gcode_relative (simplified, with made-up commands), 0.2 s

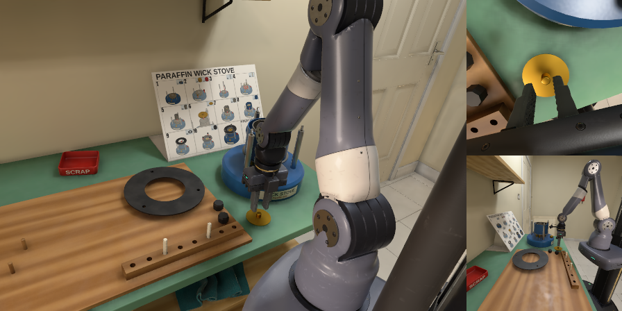R 328 -135 50, 0 0 -100, -44 -90 0, 26. Base. Camera -44 524 650, 51 -69 -51, -77 -64 10

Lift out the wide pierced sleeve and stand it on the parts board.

G91 G1 X-0.3 Y-0.7 Z39.3 A0.0 B0.0 C-1.0 S26.0
